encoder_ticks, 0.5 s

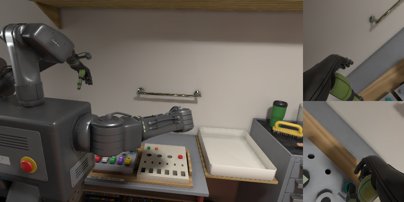R joints 83 40 -110 102 41 -47 70, 525 -126 72, 1 0 -100, 96 29 1, 17, tips 16 25 105, 17 70 108, 7 43 74, -10 40 66, -21 39 59. L joints 103 36 -69 97 72 -98 56, 527 149 428, 0 0 -100, -100 0 0, 96, tips 15 12 123, 21 -106 124, 4 -106 125, -13 -107 122, -28 -104 102. Torso joints 462. Base. Camera -393 -434 681, 93 20 -31, 22 -98 3
2994,2499,797,3205,2511,1509,2847,17,16,25,105,17,70,108,7,43,74,-10,40,66,-21,39,59,3218,2462,1267,3151,2862,929,2680,96,15,12,123,21,-106,124,4,-106,125,-13,-107,122,-28,-104,102,462,0,0,2048

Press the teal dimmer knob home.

2966,2491,795,3184,2487,1523,2856,19,17,23,107,17,70,108,7,44,73,-10,41,65,-21,40,59,3217,2459,1265,3140,2859,933,2674,96,15,12,123,21,-106,124,4,-106,125,-13,-107,122,-28,-104,102,462,0,0,2048
